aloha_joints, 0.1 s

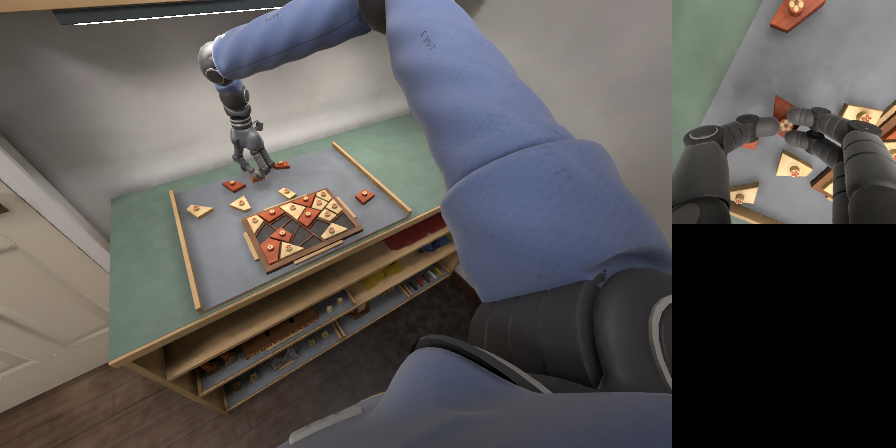R joints 111 23 -126 79 -66 23 -66, 918 -188 894, 1 -1 -100, -85 -53 0, 6, tips 0 -16 159, 15 13 160, -15 12 160. Torso joints 618. Base. Camera 127 -45 1434, 59 -35 -73, -51 -86 0
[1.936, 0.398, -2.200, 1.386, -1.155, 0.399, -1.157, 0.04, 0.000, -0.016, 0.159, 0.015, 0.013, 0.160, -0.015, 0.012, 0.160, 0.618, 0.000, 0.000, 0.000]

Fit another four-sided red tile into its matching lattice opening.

[1.929, 0.436, -2.153, 1.446, -1.191, 0.359, -0.913, 0.00, 0.000, -0.014, 0.158, 0.015, 0.011, 0.159, -0.015, 0.010, 0.159, 0.618, 0.000, 0.000, 0.000]
